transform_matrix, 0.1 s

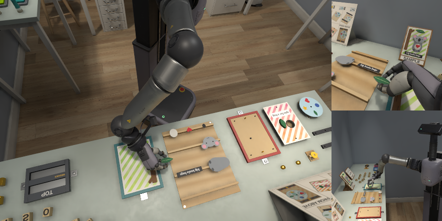R 301 -570 857, 49 42 -77, 67 -74 2, 8, tips 12 24 104, 13 53 105, 5 36 61, -8 34 54. Base. Camera 357 -728 1526, -21 43 -88, 86 51 5
matrix: 0.557 0.672 0.487 0.301 0.524 -0.740 0.421 -0.570 0.644 0.021 -0.765 0.857; gripper: 0.008; thumb: 0.012 0.024 0.104; index: 0.013 0.053 0.105; middle: 0.005 0.036 0.061; ring: -0.008 0.034 0.054
base: 0.000 0.000 0.000

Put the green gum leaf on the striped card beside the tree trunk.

matrix: 0.576 0.639 0.510 0.280 0.503 -0.769 0.395 -0.632 0.644 0.029 -0.764 0.859; gripper: 0.007; thumb: 0.013 0.025 0.104; index: 0.013 0.051 0.104; middle: 0.005 0.036 0.062; ring: -0.008 0.034 0.055
